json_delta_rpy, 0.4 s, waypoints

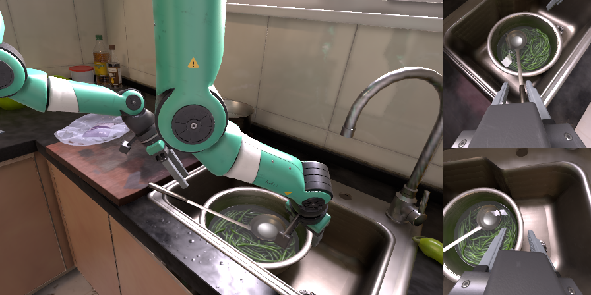R 217 -391 160, 49 -11 -86, -46 -88 -15, 47. L 246 -61 201, 21 -48 -85, -92 -40 0, 38. Base. Camera -304 -333 620, 85 26 -46, 33 -94 7

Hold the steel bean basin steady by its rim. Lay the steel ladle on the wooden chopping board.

{"right": {"position": {"x": 0.0, "y": 0.0, "z": -10.0}, "rotation": {"roll": 0.0, "pitch": -0.4, "yaw": 0.0}}, "left": {"position": {"x": 0.0, "y": 0.0, "z": -10.0}, "rotation": {"roll": -0.4, "pitch": -0.2, "yaw": 0.2}}, "base": {"forward": 0.2, "left": -0.2, "turn_left": 0.0}}
